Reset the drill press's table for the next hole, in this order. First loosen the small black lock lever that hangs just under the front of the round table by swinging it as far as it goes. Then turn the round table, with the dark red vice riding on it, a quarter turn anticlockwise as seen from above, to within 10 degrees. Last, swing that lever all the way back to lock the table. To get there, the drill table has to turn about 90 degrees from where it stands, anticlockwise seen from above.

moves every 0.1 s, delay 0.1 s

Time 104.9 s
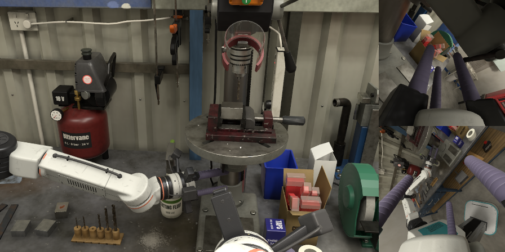C527 R517595348510552585597512481116e519621215 L528655477594503534520415452047e372630467

L499489479
L499487481
L499487483
L500493485
L501493486
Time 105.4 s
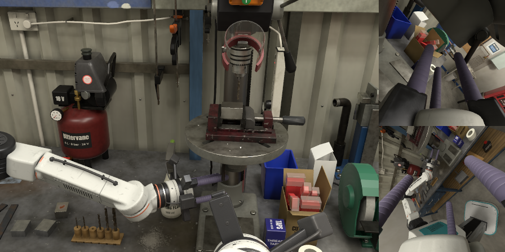C527 R517595347510552585597512481116e519621215 L526652467594501533518415451050e373630467

L501493487
L501492487
hold
hold
hold
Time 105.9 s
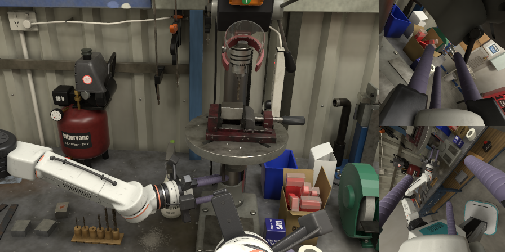C527 R517595349510553585597513481116e519621216 L526651465594502534519414452048e373628467

R499499495 L501492488
L501493489
L502497496
L501501503
L495502502502501499500
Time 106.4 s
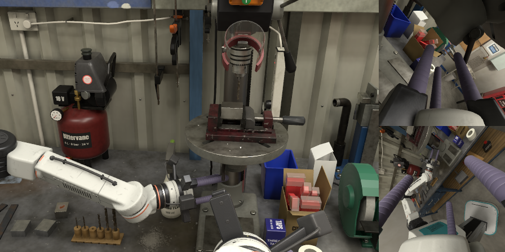C527 R517595348510552585597512481116e519621215 L526652465594501533518414452049e373629467

L487503498501500500504
L477502495
L467502495499500501527
L459501497499500503500
R498498498 L456501499499500505529
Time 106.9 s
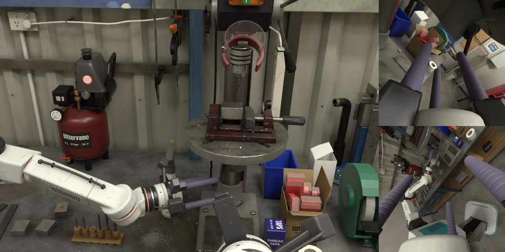C527 R517596348509552585597513481116e519621216 L517653464594501533518415451072e363631466

L456501500498500506500
L457502502497500506522
R499500499 L463501502498501505500
R499500500 L471501502499501504500
L484500501499500502500
